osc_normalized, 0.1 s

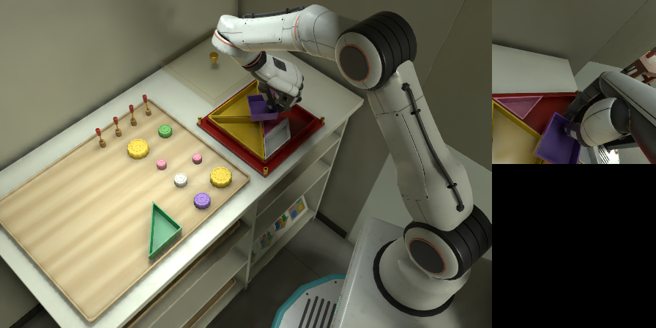R 504 -374 94, 2 2 -100, -87 -50 -3, 0, tips 21 57 176, 34 75 178, 9 76 177, -15 60 79, -31 59 72. Base. Camera 277 496 1044, 19 -55 -81, -92 -38 4

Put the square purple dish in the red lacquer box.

[-0.039, -0.089, -0.022, -0.002, 0.002, -0.035, 1.00, 0.000, 0.000, 0.000, 0.000, 0.000, 0.000, 0.000, 0.000, 0.000, 0.000, 0.000, 0.000, 0.000, 0.000, 0.000, 0.000, 0.000, 0.000]
